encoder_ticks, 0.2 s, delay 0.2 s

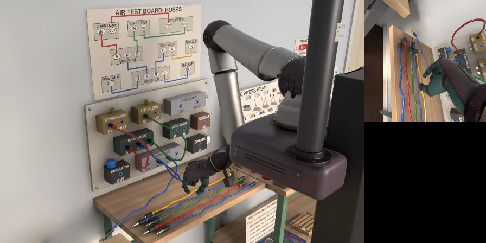R joints 10 79 2 123 -26 -65 -48, 407 33 936, 35 -18 -92, 63 77 9, 9, tips 16 29 124, 15 64 125, 7 43 74, -10 40 66, -22 39 59. Torso joints 966. Base. Camera -405 790 1604, 71 -61 -35, -66 -75 0
2164,2948,2075,3446,1754,1309,1506,9,16,29,124,15,64,125,7,43,74,-10,40,66,-22,39,59,966,0,0,2048

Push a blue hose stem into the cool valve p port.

2085,2983,2255,3413,2070,1365,1554,9,15,30,124,15,64,125,7,43,74,-10,40,65,-21,39,59,966,0,0,2048
